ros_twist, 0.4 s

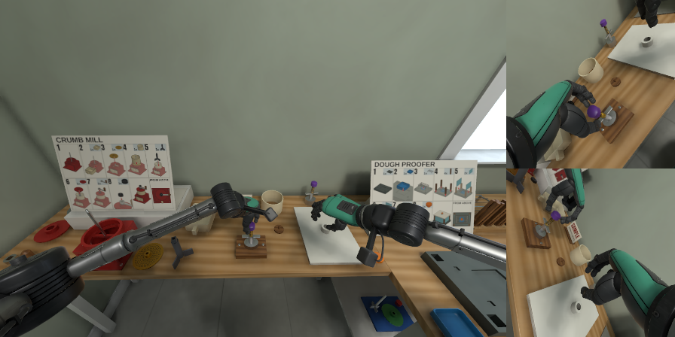R 464 -225 172, 38 -1 -93, 69 67 28, 29, tips 15 25 124, 24 69 125, 7 69 126, -9 40 66, -21 39 59. L 484 1 135, -1 -1 -100, -93 38 0, 36, tips 15 -22 124, 24 -73 126, 6 -72 125, -10 -40 66, -21 -39 59. Base. Camera 115 -1 595, 84 -1 -54, -1 -100 0

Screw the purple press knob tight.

right_twist: {linear: {x: 0.000, y: 0.000, z: 0.000}, angular: {x: 0.00, y: 0.00, z: 0.00}}
right_gripper: {position: 0.029}
right_thumb: {thumb_x: 0.000, thumb_y: 0.000, thumb_z: 0.000}
right_index: {index_x: 0.000, index_y: 0.000, index_z: 0.000}
right_middle: {middle_x: 0.000, middle_y: 0.000, middle_z: 0.000}
right_ring: {ring_x: 0.000, ring_y: 0.000, ring_z: 0.000}
right_little: {little_x: 0.000, little_y: 0.000, little_z: 0.000}
left_twist: {linear: {x: 0.002, y: 0.002, z: 0.001}, angular: {x: -0.01, y: -0.01, z: 1.79}}
left_gripper: {position: 0.026}
left_thumb: {thumb_x: 0.000, thumb_y: -0.017, thumb_z: 0.000}
left_index: {index_x: 0.000, index_y: 0.020, index_z: 0.000}
left_middle: {middle_x: 0.000, middle_y: 0.018, middle_z: 0.000}
left_ring: {ring_x: 0.000, ring_y: 0.000, ring_z: 0.000}
left_little: {little_x: 0.000, little_y: 0.000, little_z: 0.000}
cmd_vel: {linear: {x: 0.000, y: 0.000}, angular: {z: 0.000}}
